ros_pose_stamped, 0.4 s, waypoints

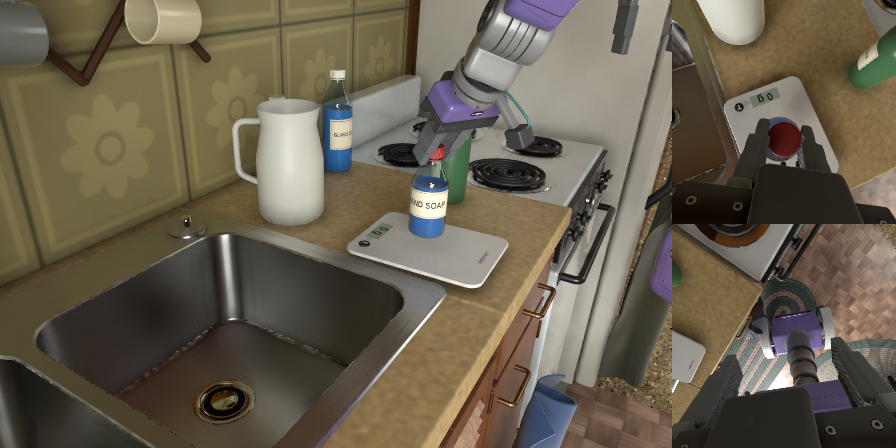R 428 28 1212, 0 0 -100, 0 -100 0, 94. L 335 428 1086, 55 14 -82, 25 -97 0, 31. Camera -368 727 1333, 88 -19 -44, -21 -98 1
right_pose: {position: {x: 0.4284, y: 0.0282, z: 1.2117}, orientation: {x: -1.000, y: 0.000, z: 0.000, w: 0.000}}
right_gripper: {position: 0.0940}
left_pose: {position: {x: 0.3353, y: 0.4281, z: 1.0862}, orientation: {x: -0.947, y: -0.117, z: -0.298, w: 0.039}}
left_gripper: {position: 0.0309}

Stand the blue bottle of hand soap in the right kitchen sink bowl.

right_pose: {position: {x: 0.4285, y: 0.0284, z: 1.2119}, orientation: {x: -1.000, y: 0.000, z: 0.000, w: 0.000}}
left_pose: {position: {x: 0.3268, y: 0.5761, z: 1.0981}, orientation: {x: -0.931, y: -0.205, z: -0.295, w: 0.063}}
left_gripper: {position: 0.0000}
